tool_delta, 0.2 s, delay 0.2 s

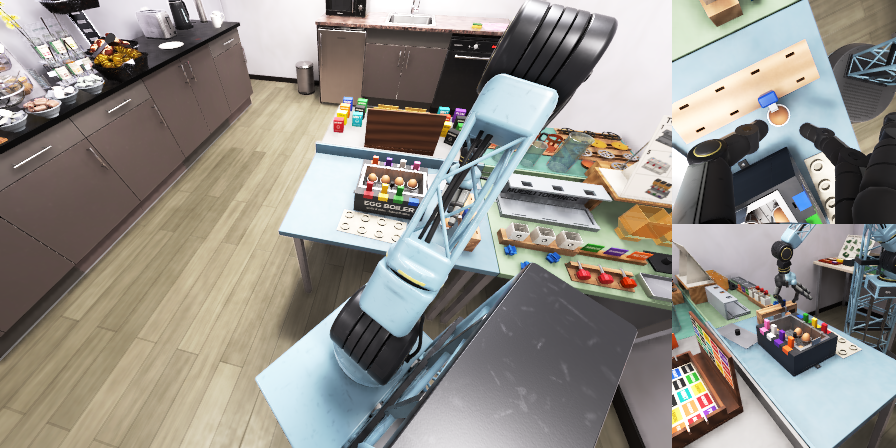R 458 685 654, 7 98 -21, -66 -11 -74, 42, tips 0 -34 176, 30 125 157, 0 32 178, -30 124 158. Camera 1583, 0 77 64, 100 0 0

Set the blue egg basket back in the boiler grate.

R533505456496469555501t500499500i500500500m500500500r500501499
